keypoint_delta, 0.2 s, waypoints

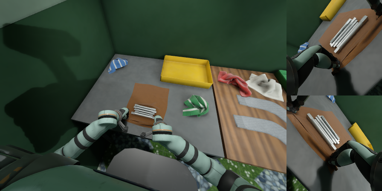R 61 589 211, 0 100 0, 11 0 99, 0, tips 13 31 105, 18 42 105, 3 38 105. L -116 588 260, 0 100 0, -33 0 -94, 0, tips 12 -34 106, 18 -40 105, 4 -38 106. Base. Head 14 49. Camera 1382, -2 81 58, 100 2 0

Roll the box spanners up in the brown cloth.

R501502500500500501500500501t505536479i497476486m502488492 L500503500499499500499499500t505461478i496524486m501512493 B500500500 E499500
